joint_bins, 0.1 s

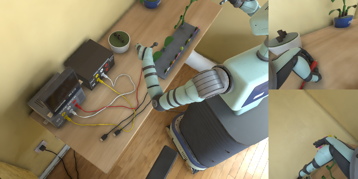R joints 23 40 -7 121 -102 27 -132, 489 -127 325, 7 99 12, 98 -9 19, 81, tips 13 -10 103, 18 89 104, 3 90 105. L joints 20 28 -5 96 49 -69 67, 556 260 2, 17 -51 -84, -92 -39 5, 15, tips 14 -20 90, 14 -59 91, 5 -36 62. Torso joints 243. Base. Camera -211 701 1182, 41 -20 -89, -44 -90 0

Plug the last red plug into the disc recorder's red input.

128 128 128 128 128 128 128 255 128 128 128 128 128 128 128 128 128 128 125 130 130 124 119 141 32 128 123 126 129 132 126 128 129 127 128 128 128 128
